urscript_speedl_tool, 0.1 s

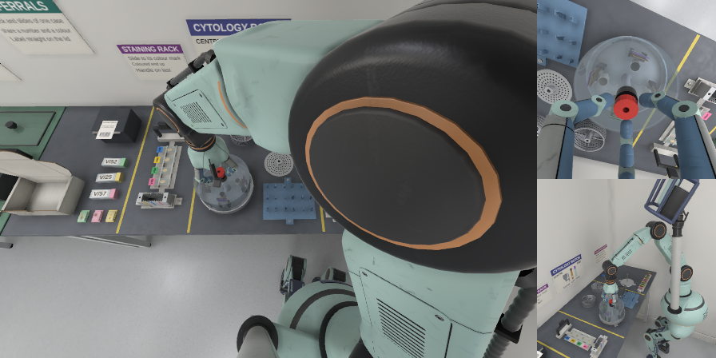R -143 521 257, 0 100 0, -99 0 16, 39, tips 0 -27 146, 23 14 146, -24 14 147. Base. Head 17 66. Camera 671, 0 91 41, 100 0 0

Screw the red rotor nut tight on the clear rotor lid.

speedl(in_tool([0.000, 0.000, 0.000, -0.01, 0.00, -2.18]), a=5)
rq_move(186)
set_thumb([0.000, 0.000, 0.000])
set_index([0.000, 0.000, 0.000])
set_middle([0.000, 0.000, 0.000])
set_base([0.000, 0.000, 0.00])
set_head([0.00, 0.00])
